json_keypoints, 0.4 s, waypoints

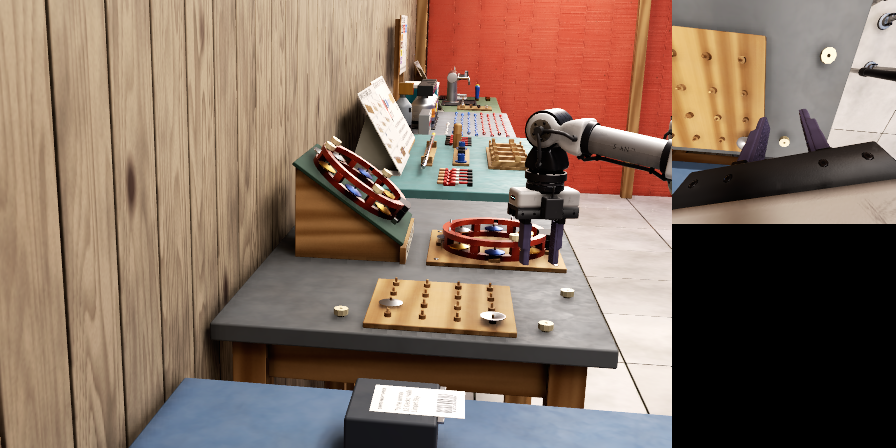R 562 184 98, 1 0 -100, -97 -25 -1, 42. Base. Camera 797 1612 490, 8 -97 -23, -100 -9 1
{"arm": {"points": [560.2, 184.3, 217.7, 591.8, 192.3, 98.1, 531.5, 176.4, 97.4]}, "base": [0.0, 0.0, 0.000]}

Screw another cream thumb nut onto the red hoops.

{"arm": {"points": [559.5, 265.8, 209.4, 587.3, 282.7, 89.7, 534.4, 249.5, 89.0]}, "base": [-0.1, 0.1, 0.000]}
